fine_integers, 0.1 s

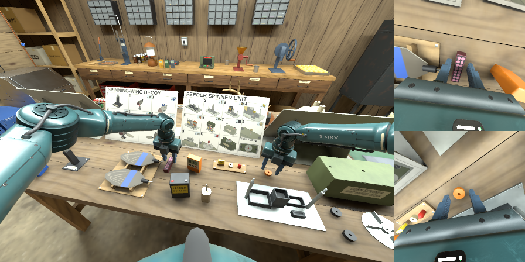R 500 -320 898, 0 1 -100, -52 -85 -1, 46. L 559 128 894, 1 1 -100, -24 -97 -1, 38. Base. Head 0 37. Camera 116 0 1398, 80 0 -61, 0 -100 0
49990,-32021,89776,-30170,8519,-33,4552,55932,12809,89403,-31077,3812,-112,3782,0,0,0,14,6502

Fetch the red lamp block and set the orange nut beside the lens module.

49887,-31787,88122,-30147,8580,-47,4552,55949,12816,88985,-31083,3803,-132,3782,0,-2,-2,36,6488
